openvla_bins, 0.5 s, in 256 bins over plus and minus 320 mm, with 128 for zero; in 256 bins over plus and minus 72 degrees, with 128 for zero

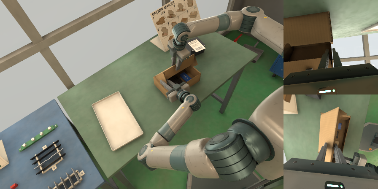R 201 -169 1117, 5 48 88, 54 73 -43, 29. L 134 -81 1149, -48 -48 73, -83 51 -21, 16. Base. Camera 1869, -13 -57 -81

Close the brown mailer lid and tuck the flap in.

130 131 129 134 125 130 56 129 144 105 128 128 128 33 128 128 128
